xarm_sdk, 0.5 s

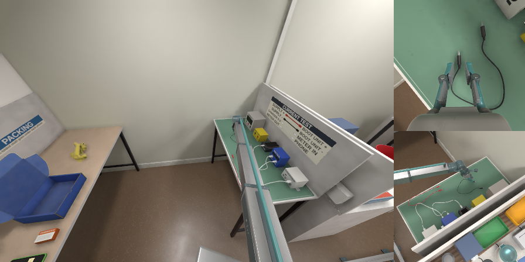R 1130 120 53, 47 -8 -88, -19 -98 -1, 25. Base. Camera 37 195 877, 74 23 -63, 29 -96 0
arm.set_servo_cartesian([1130.1, 120.1, 52.8, -179.3, -28.7, -11.3])
arm.set_gripper_position(219)
base.move(0.0, 0.0, 0.0)

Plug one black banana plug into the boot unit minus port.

arm.set_servo_cartesian([1137.1, 119.9, 41.0, -180.2, -28.1, -11.5])
